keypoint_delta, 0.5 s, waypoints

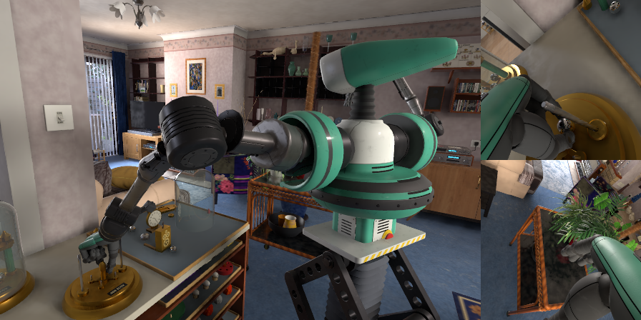R 534 0 1240, 1 100 1, -47 0 88, 96, tips 15 -12 123, 21 106 124, 4 106 125, -13 107 122, -28 104 102. L -355 465 647, -1 100 0, 89 0 -46, 7, tips 15 -32 125, 15 -64 125, 7 -45 62, -10 -43 56, -22 -42 51. Base. Camera 1332, 1 22 97, 100 -4 0

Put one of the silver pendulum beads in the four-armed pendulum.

R500500500t500500500 L500501500508500495492500503t500507500i500495500m500500501r500500501l500501501 B500500500
